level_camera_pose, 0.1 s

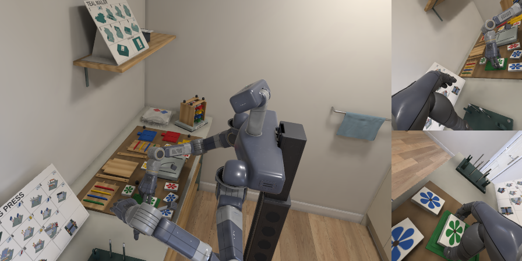R -133 989 1044, 0 100 0, -22 0 -98, 65, tips 15 6 124, 24 86 125, 6 87 125, -10 43 56, -22 42 51. L -155 747 684, -14 97 22, 53 26 -81, 96, tips 15 12 123, 21 -106 124, 4 -106 125, -13 -107 122, -28 -104 102. Base. Camera 1024, 5 48 88, 100 -9 0
R467747511500600500478500402065t500500500i500500500m500500500r500500500l500500500 L461687421486597522553526419096t500500500i500500500m500500500r500500500l500500500 B500500500

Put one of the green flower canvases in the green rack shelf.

R467748511499600500478500402051t501508500i500496500m500496499l501500500
